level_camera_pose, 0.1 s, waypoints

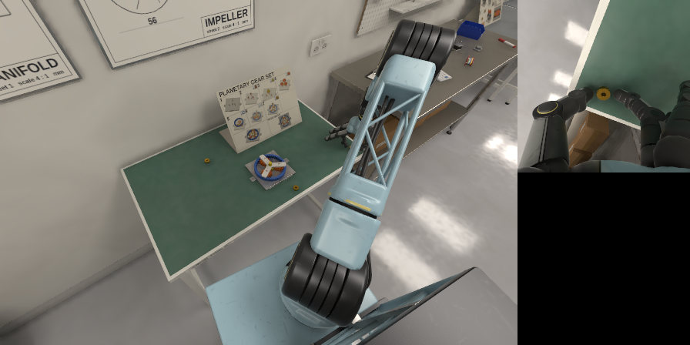R 463 844 810, 0 100 1, -85 0 52, 35, tips 0 -30 176, 30 124 157, 0 28 178, -30 125 157. Camera 867, 0 79 61, 100 0 0
R616711453500600501415500552035t500500500i500500500m500500500r500500500

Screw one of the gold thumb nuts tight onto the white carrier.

R616711453500600501415500552029t500504500m500496500r500501499
